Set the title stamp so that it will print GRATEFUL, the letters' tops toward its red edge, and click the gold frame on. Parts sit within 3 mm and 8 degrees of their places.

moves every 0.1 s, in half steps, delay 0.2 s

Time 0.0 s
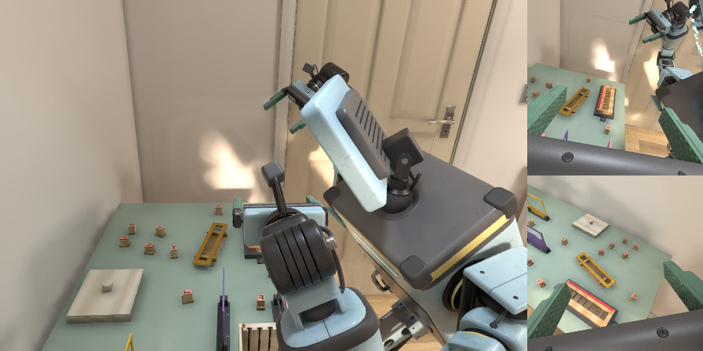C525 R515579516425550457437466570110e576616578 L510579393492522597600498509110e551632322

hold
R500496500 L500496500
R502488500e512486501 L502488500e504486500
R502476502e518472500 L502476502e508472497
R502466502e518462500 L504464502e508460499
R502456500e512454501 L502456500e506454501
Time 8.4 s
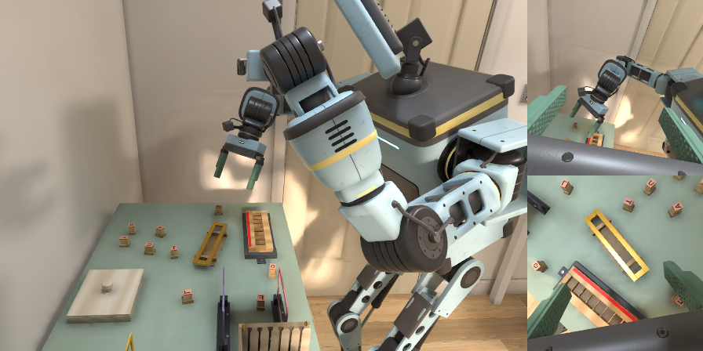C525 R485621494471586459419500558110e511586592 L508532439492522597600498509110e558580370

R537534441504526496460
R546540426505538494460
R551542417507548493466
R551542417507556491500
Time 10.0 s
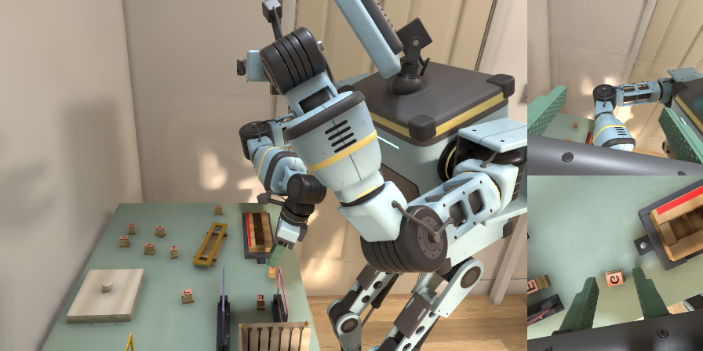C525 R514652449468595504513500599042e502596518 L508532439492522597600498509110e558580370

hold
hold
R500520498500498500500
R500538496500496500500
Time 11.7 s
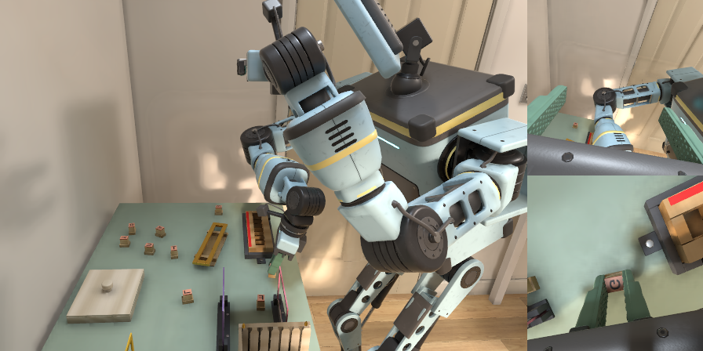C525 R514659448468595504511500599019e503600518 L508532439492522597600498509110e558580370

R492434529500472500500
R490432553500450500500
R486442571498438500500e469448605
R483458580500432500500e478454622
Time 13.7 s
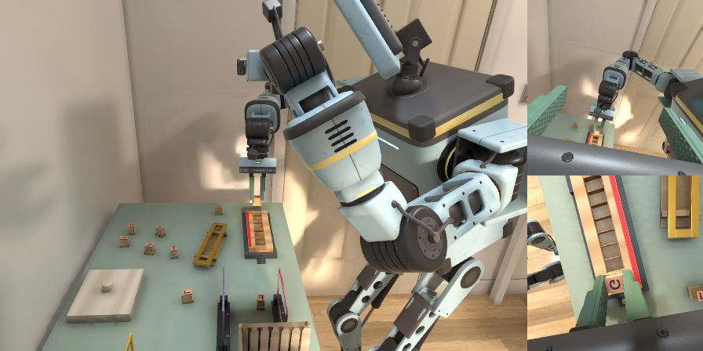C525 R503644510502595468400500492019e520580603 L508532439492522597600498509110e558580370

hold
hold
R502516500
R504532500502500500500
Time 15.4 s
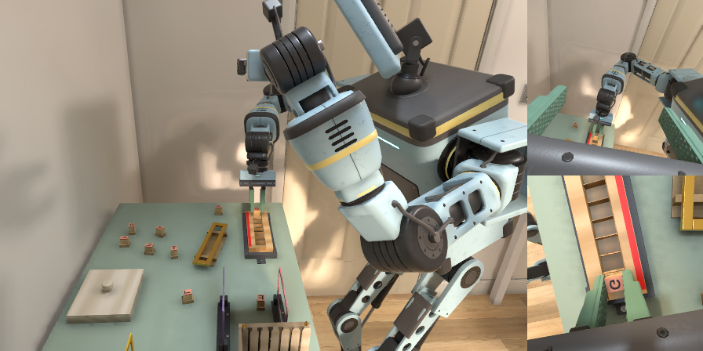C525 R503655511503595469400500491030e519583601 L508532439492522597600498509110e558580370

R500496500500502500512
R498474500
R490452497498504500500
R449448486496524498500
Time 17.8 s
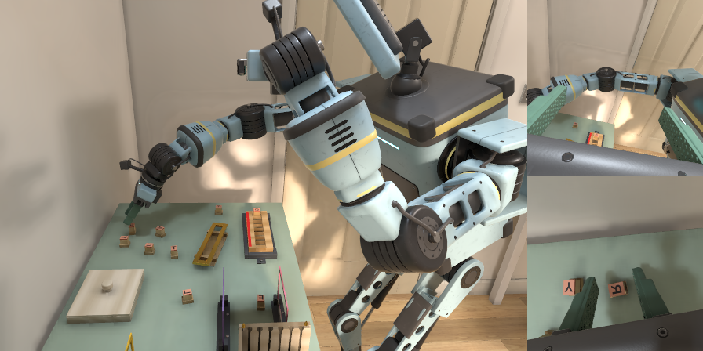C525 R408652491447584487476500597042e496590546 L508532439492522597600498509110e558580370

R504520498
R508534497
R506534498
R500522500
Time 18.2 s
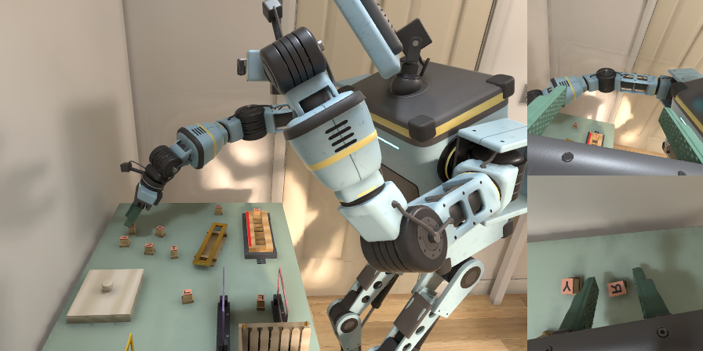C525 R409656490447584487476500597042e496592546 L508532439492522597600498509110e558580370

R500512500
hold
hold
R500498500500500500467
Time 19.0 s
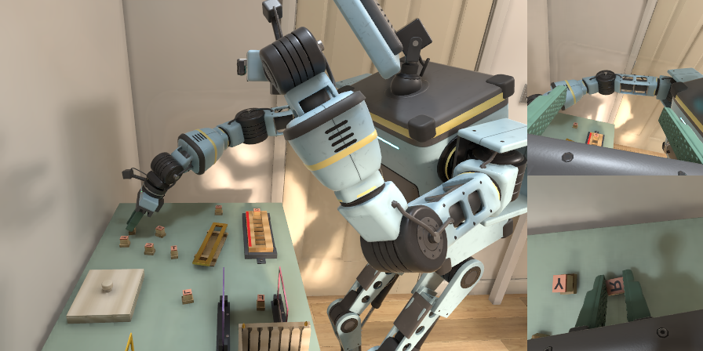C525 R409659490447584487476500597019e497593545 L508532439492522597600498509110e558580370

hold
R504474500500498500500
R512450501500494500500
R537438505500482500500
R567448508500468498500
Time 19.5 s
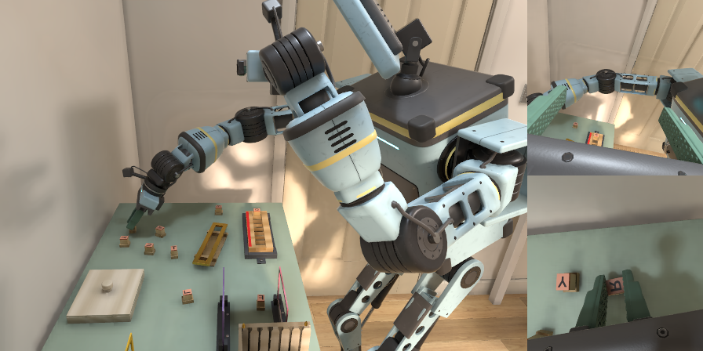C525 R410654490447584486474500597019e496591548 L508532439492522597600498509110e558580370

R587452513500458500500e515466605
R608460515500450500500
R624468516500444498500
R630476517500442498500
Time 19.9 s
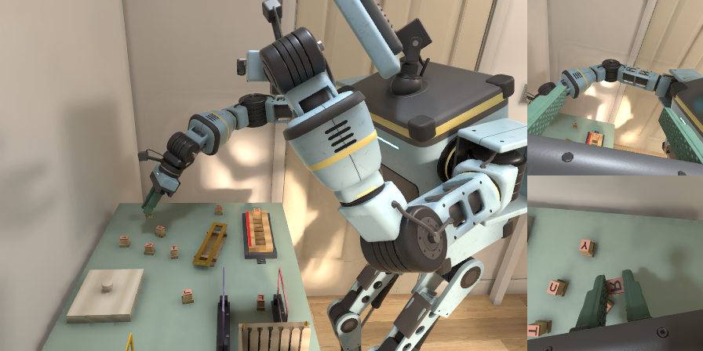C525 R428643493453584472448499585019e499584570 L508532439492522597600498509110e558580370

R636482519500442500500
R638490520500442500500e547488582
R640494520500440498500e548486574
R638498520500440498500e547492562
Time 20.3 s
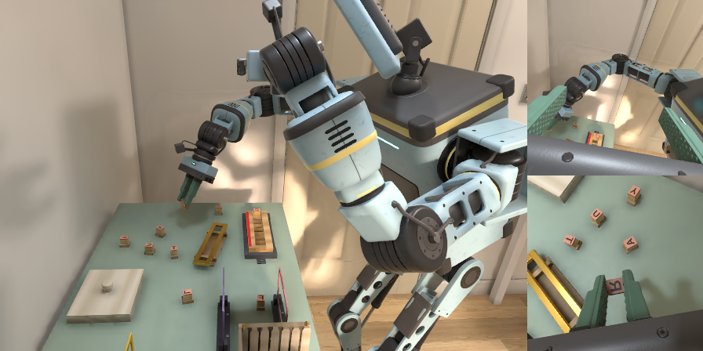C525 R457639497469584456418499557019e509582590 L508532439492522597600498509110e558580370

R638504520500440498500e547496556
R636510523500442500500
R624514522500448500500
R606518519500454498500
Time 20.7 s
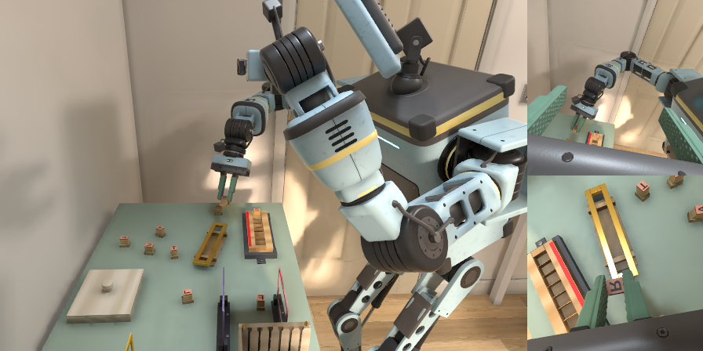C525 R486640501490584447401500517019e519580602 L508532439492522597600498509110e558580370

R579524513502464498500
R545530508
R520530502500494500500
hold
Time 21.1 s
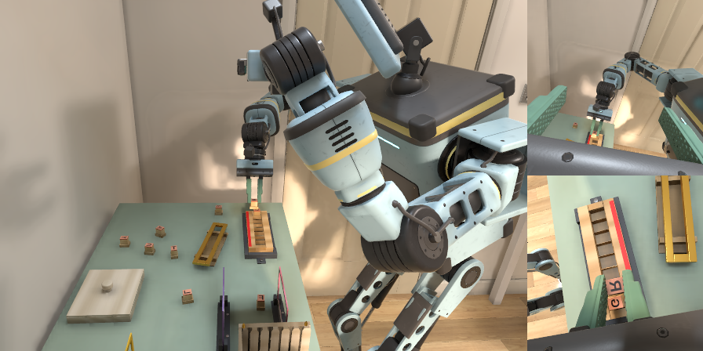C525 R503644504504584446400500492019e524582606 L508532439492522597600498509110e558580370

R502504500
hold
hold
R500512500
R502524498
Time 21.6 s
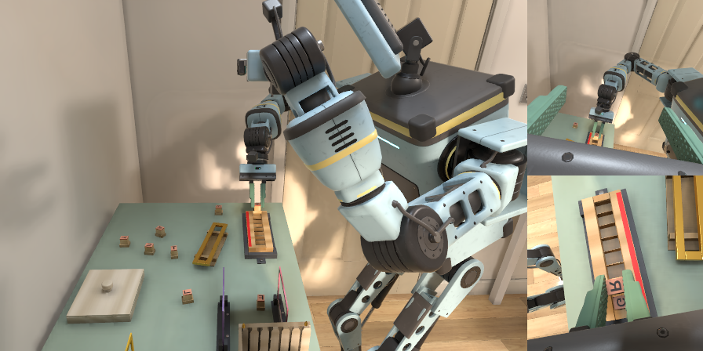C525 R504646504505584446400500491019e524583606 L508532439492522597600498509110e558580370

R502526498
R500518500
R498514500
R500512500
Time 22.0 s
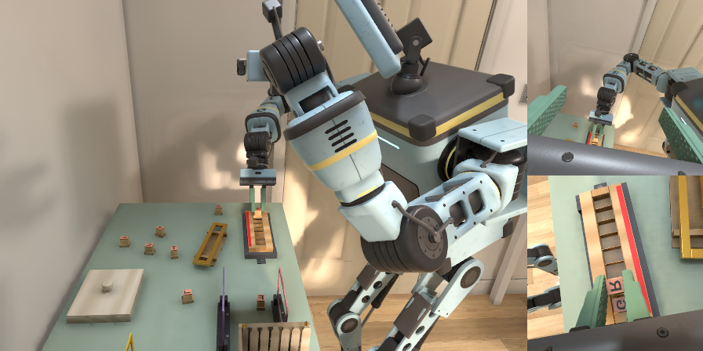C525 R504651504505584446400500491019e523584605 L508532439492522597600498509110e558580370

R500508500
hold
hold
hold
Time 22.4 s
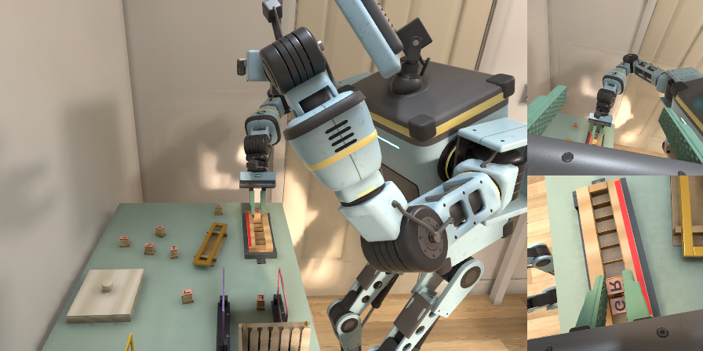C525 R504653504505584446400500491019e523585605 L508532439492522597600498509110e558580370

R500506500
R500510500500500500511
hold
hold
hold
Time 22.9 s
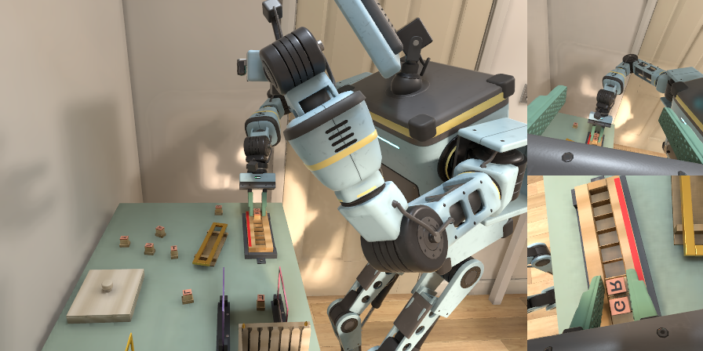C525 R504654504505584446400500491030e523585605 L508532439492522597600498509110e558580370

R500496500500500500512
R500474500
R494450497500504500500e500478504
R468450477500522498500
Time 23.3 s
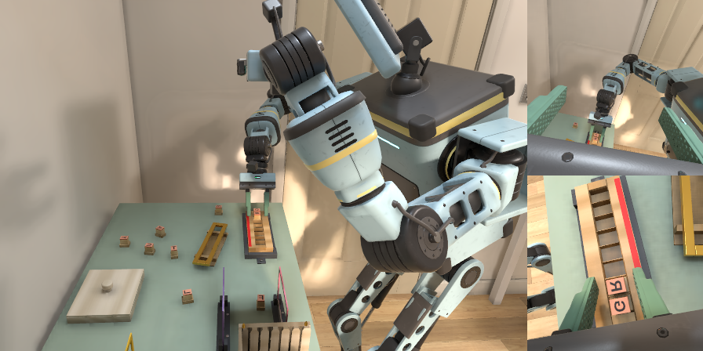C525 R504652504505584446400500491042e523585605 L508532439492522597600498509110e558580370

R442462457500544498500
R425476444502556500500
R415484439502560500500
R410492435500564498500e441508423
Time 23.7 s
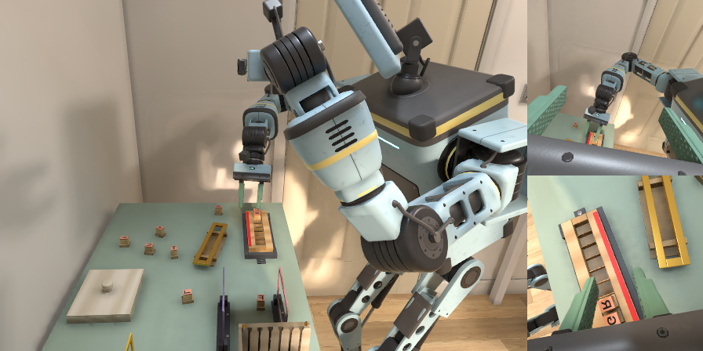C525 R493643496490585448402500519042e517583599 L508532439492522597600498509110e558580370

R404496432500568498500e440510411
R398502428502570500500e441514395
R393508427502574500500e444518380
R398514428500572500500e455520373
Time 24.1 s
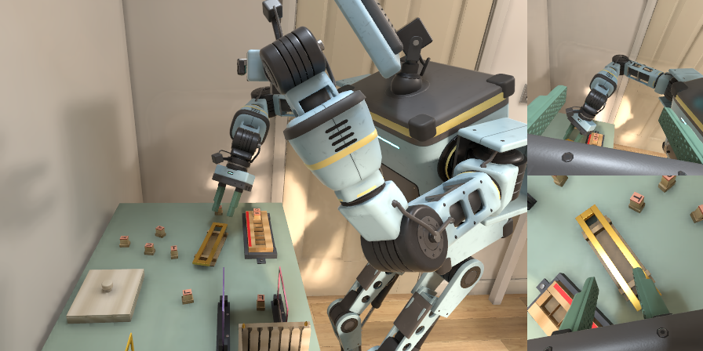C525 R473642482467585459422500563042e504585580 L508532439492522597600498509110e558580370

R404520434500568500500e467520372
R419524445502560500500
R438534457502548500500
R462536475500528500500
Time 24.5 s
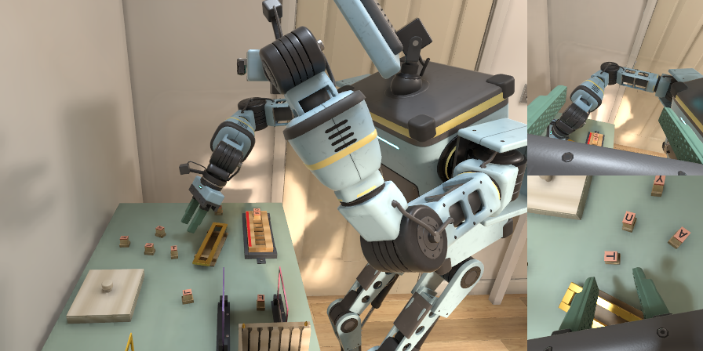C525 R452646468452585480462500592042e497589554 L508532439492522597600498509110e558580370

R481536490500512500500
R494524499
hold
hold
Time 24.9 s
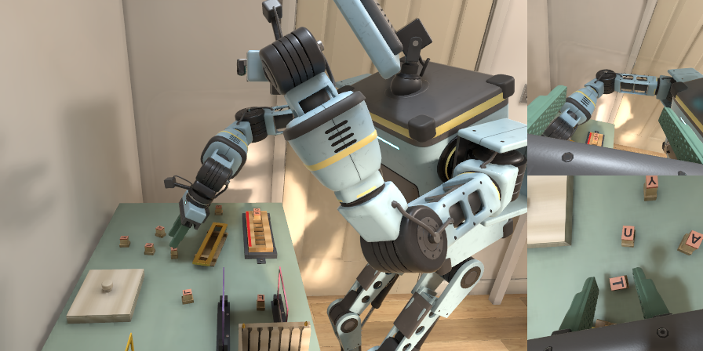C525 R447652464450585487475500597042e497593545 L508532439492522597600498509110e558580370

R502520500
R502536500500502500500
R502536500
R500522500
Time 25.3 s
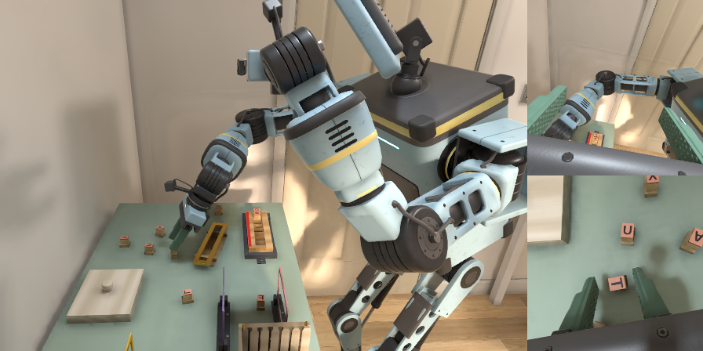C525 R447656464449585487475500597042e497595544 L508532439492522597600498509110e558580370

hold
hold
R500500500500500500467
hold
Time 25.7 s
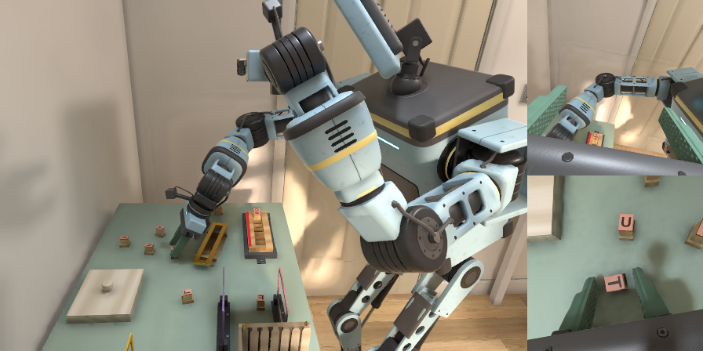C525 R447659464449585487475500597042e497596544 L508532439492522597600498509110e558580370

hold
hold
hold
hold
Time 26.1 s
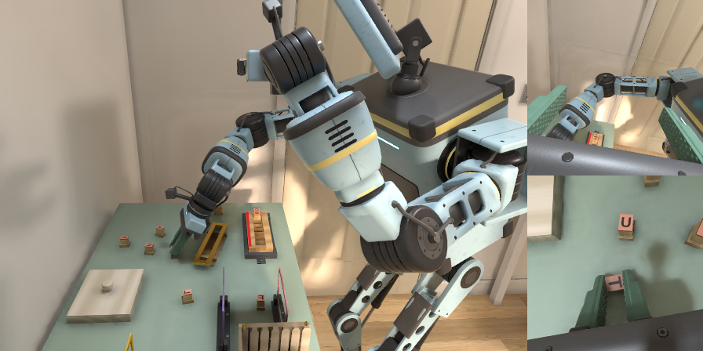C525 R447659464449585487475500597019e497596544 L508532439492522597600498509110e558580370

R502476502
R508452505500494500500
R531434515500474500500
R559432529500454500500e499458584
R578442540500440500500e509460606
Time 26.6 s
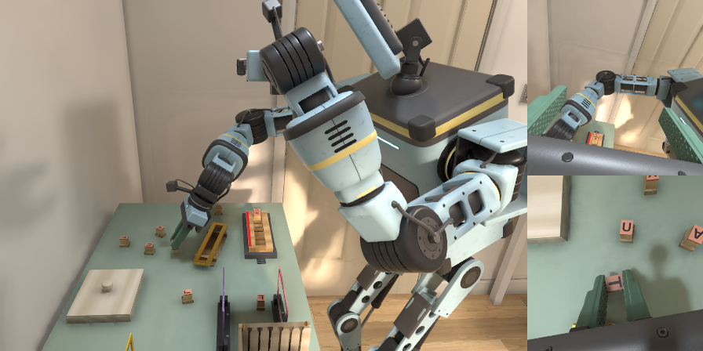C525 R450650465450585483467500595019e497592549 L508532438492522597600498509110e558580370

R590460547500432500500e519470609
R599474550500430500500e529476608
R601482552500430498500
R603488552500430498500
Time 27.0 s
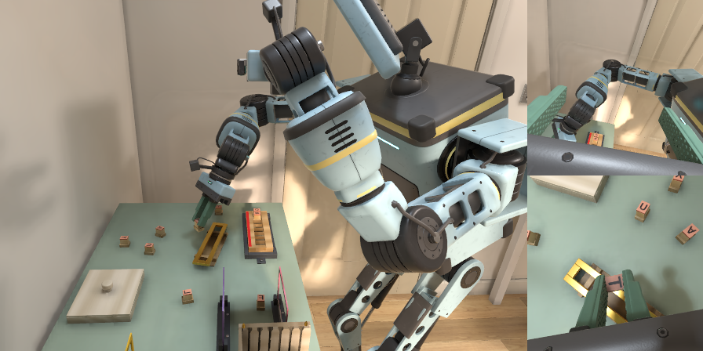C525 R468641475463585463428499569019e500585572 L508532439492522597600498509110e558580370

R601498554500430500500
R601504554500430500500
R597510552500434498500e541490563
R584518545500442498500e534492547
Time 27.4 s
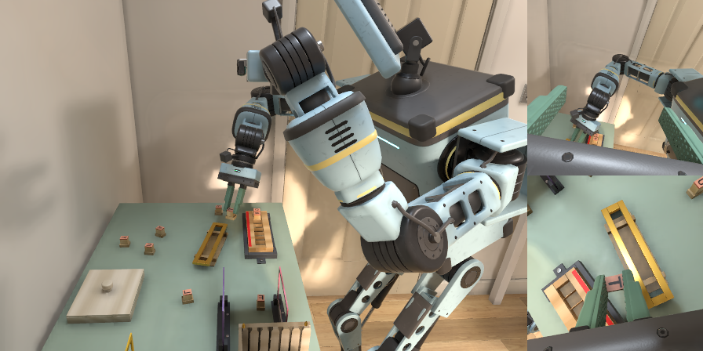C525 R490639486487585450403500525019e510583590 L508532439492522597600498509110e558580370

R567524536500454500500
R542532523502472500500
R517532511
R504520504500498500500
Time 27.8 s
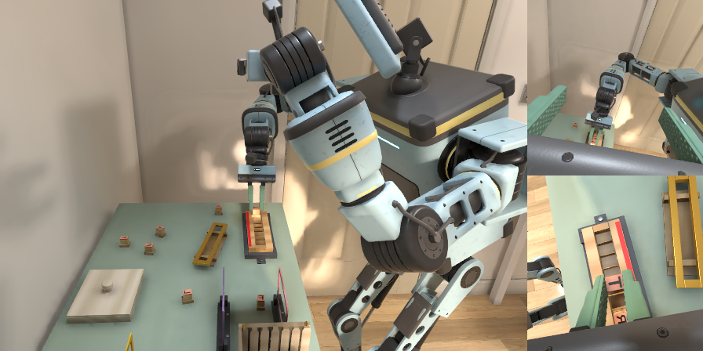C525 R505644494505586448400500492019e515583598 L508532439492522597600498509110e558580370

hold
hold
hold
R498512498
R498522498
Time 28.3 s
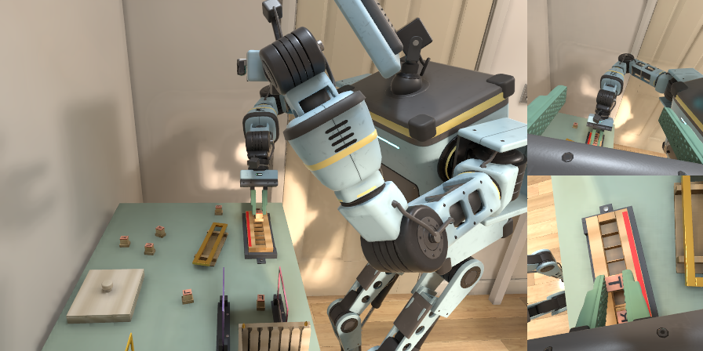C525 R505647494505586448400500491019e516584598 L508532439492522597600498509110e558580370

R500524498
R500518500
R500514500
R500512500
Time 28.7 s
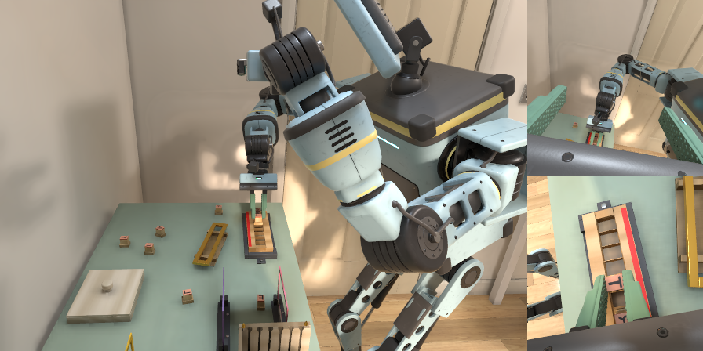C525 R505651494505586448400500491019e515586597 L508532439492522597600498509110e558580370

R502508500
hold
hold
hold
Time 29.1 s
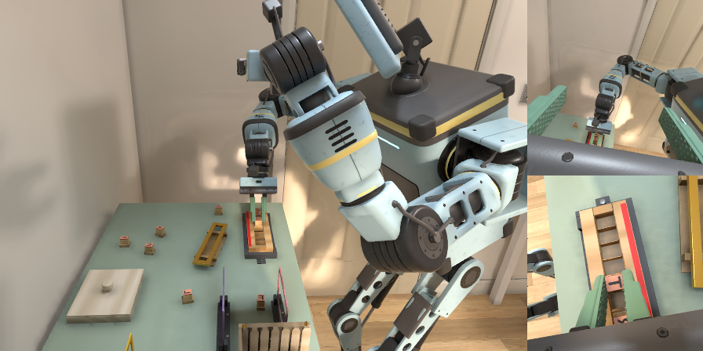C525 R505653494505585448400500491019e515587597 L508532439492522597600498509110e558580370

R500506500
R500510500500500500511
R500508500
R498502500
hold
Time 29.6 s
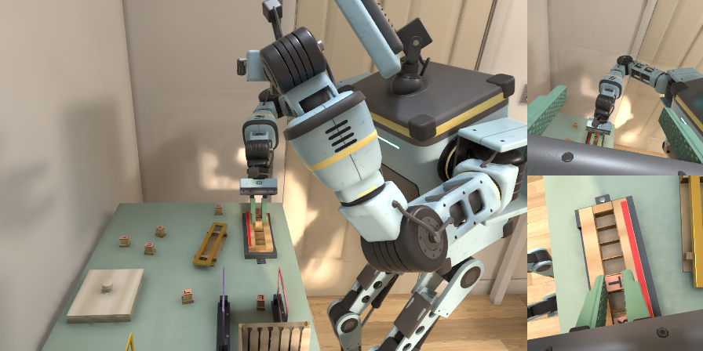C525 R505654494505586448400500491026e515587596 L508532439492522597600498509110e558580370

R500496500500500500512
R500474500
R494452497500504500500
R463450485500526498500
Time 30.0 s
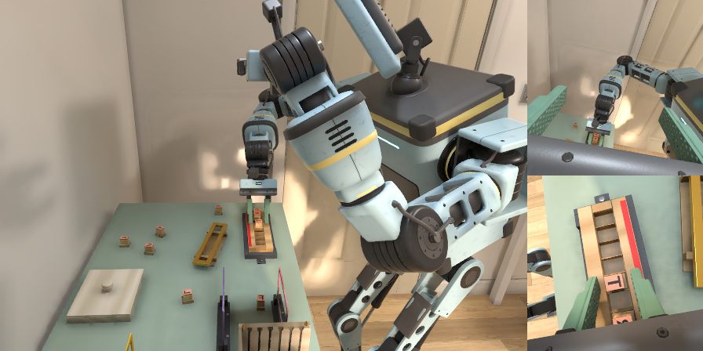C525 R505653494505586448400500491042e515586597 L508532439492522597600498509110e558580370

R427460470500550498500e476486472
R404474462500564500500e466492459
R396484459500570500500e464504449
R390490459498572500500e460506435
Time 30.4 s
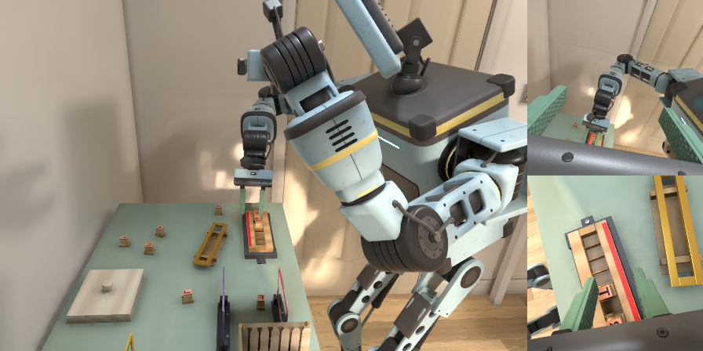C525 R494644490492586449401501516042e511584592 L508532439492522597600498509110e558580370

R390496459498572500500
R388500459500572500500
R390502461500570500500
R390506461500570502500e467510400
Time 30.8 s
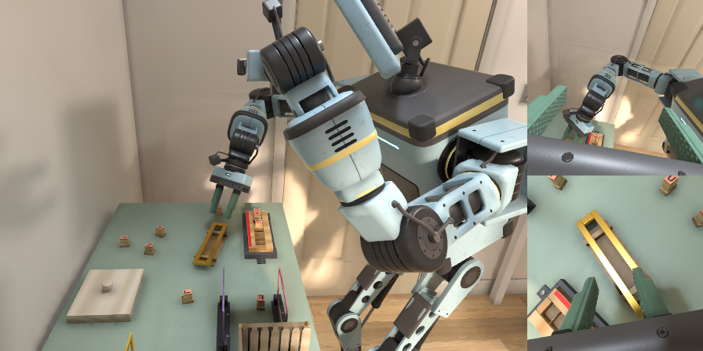C525 R471642481467585459423501564042e503586577 L508532439492522597600498509110e558580370

R392512463500570502500e470508388
R395516465502570502500
R403522468502566500500
R415526471500560500500
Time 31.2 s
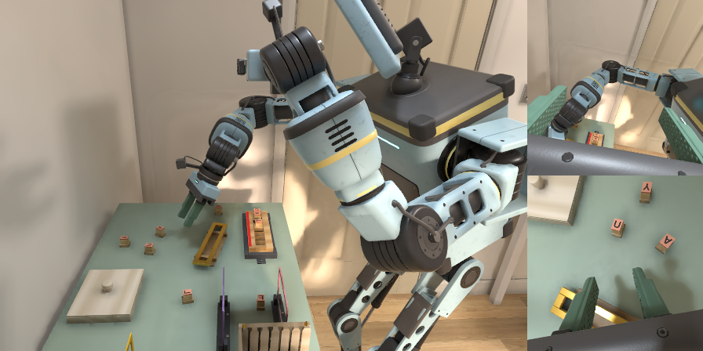C525 R448643473451585481465500594042e496588554 L508532439492522597600498509110e558580370

R434532478500548502500
R459536487500530502500
R479534494
R492524499500502500500
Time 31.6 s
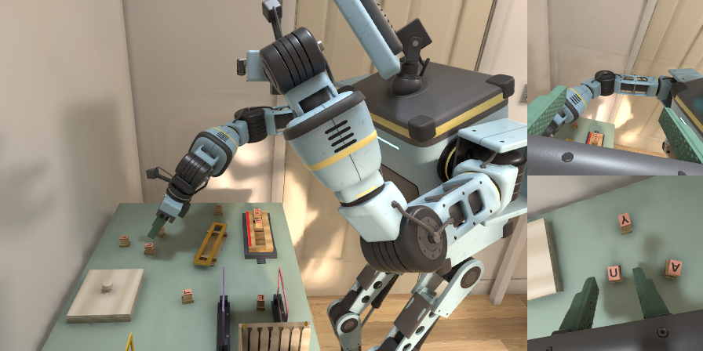C525 R431649467447584502504500600042e497592533 L508532439492522597600498509110e558580370

hold
hold
hold
R502518500
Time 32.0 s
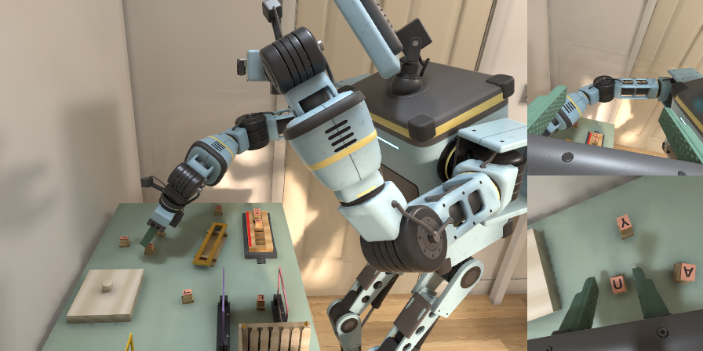C525 R429652467447585503507500600042e498593531 L508532439492522597600498509110e558580370

R502534502
R502534500
R500520500
R500510500
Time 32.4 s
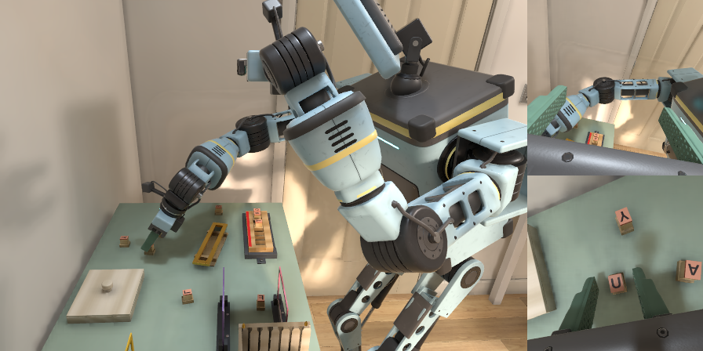C525 R430658467447585503506500600042e498596530 L508532439492522597600498509110e558580370

hold
hold
R500500500502500500465
hold
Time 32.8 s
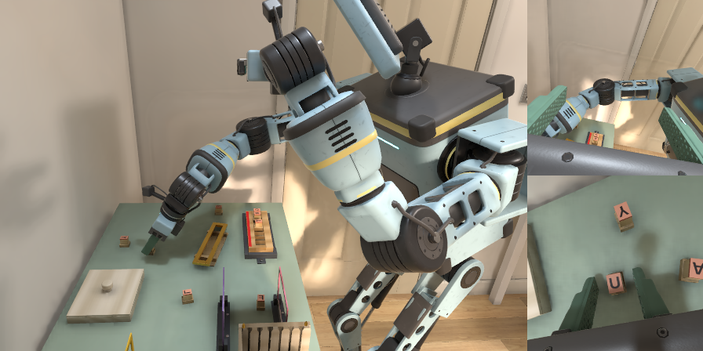C525 R430659467447584503506500600042e498596530 L508532439492522597600498509110e558580370

hold
hold
hold
hold
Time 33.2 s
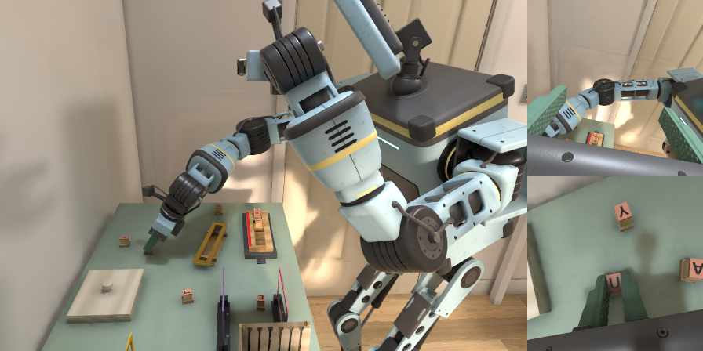C525 R430659467447584504506499600015e499596529 L508532439492522597600498509110e558580370

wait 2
R504474500
R514448503500498500500
R543436508500496500500
R575440512500496500500
R600448516500494500500e491474563
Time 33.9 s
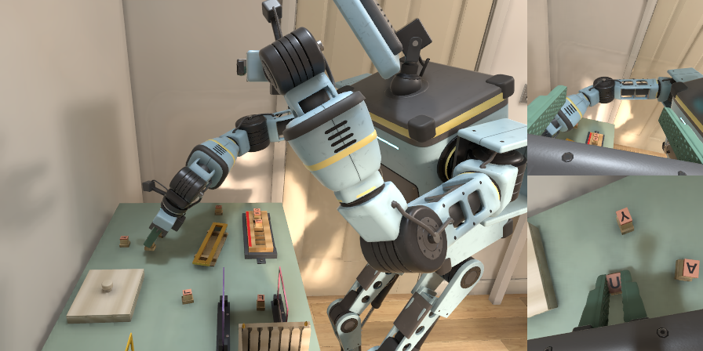C525 R432652467446584503505499600015e497592535 L508532439492522597600498509110e558580370

R618460518502494498500e495478561
R628474521502494498500e500488550
R632484521502492498500e501498540
R632492521502492500500e502502528
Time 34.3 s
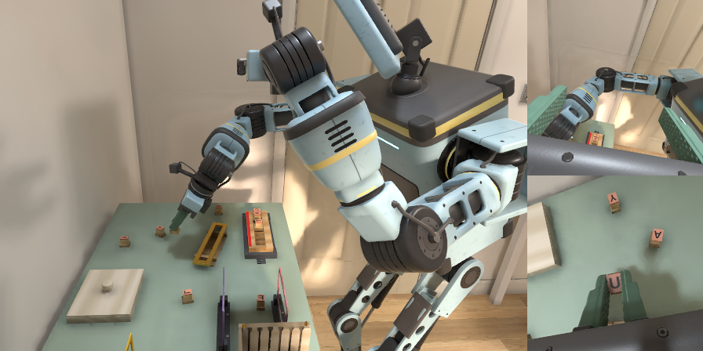C525 R454641470446584501501500600015e496588548 L508532439492522597600498509110e558580370

R632500523504494498500
R628502521502494498500
R624512520502494498500
R608518517502494500500e498504482
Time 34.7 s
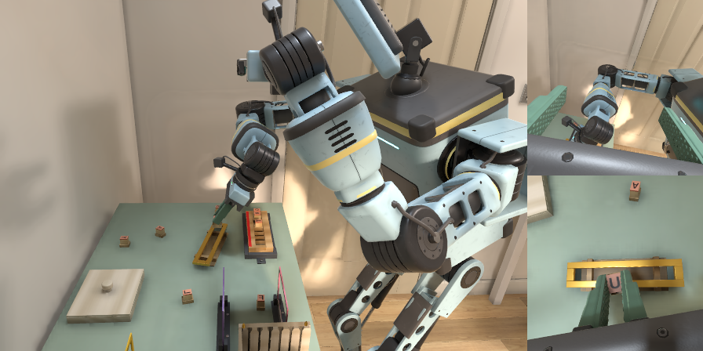C525 R482639475446584498495499600015e496590552 L508532439492522597600498509110e558580370

R589524512502494500500e496482472
R557530509e494478474
R530534503e497494484
R510526501
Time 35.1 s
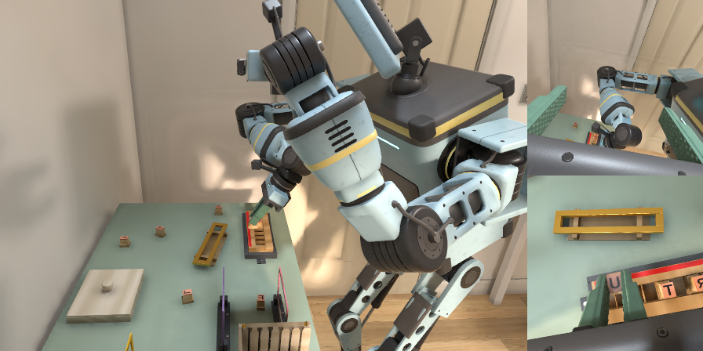C525 R503643478445584496491498600015e496588547 L508532439492522597600498509110e558580370

R502508500
hold
hold
R498510498500500498500
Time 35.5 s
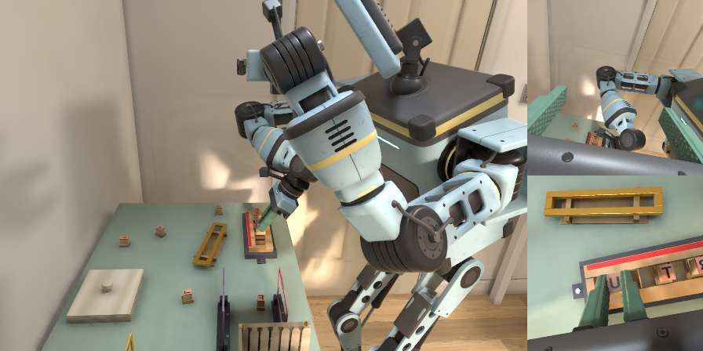C525 R506647479446584497491498600015e496589547 L508532439492522597600498509110e558580370

R496518496
R496520498
R500518498
R502516500
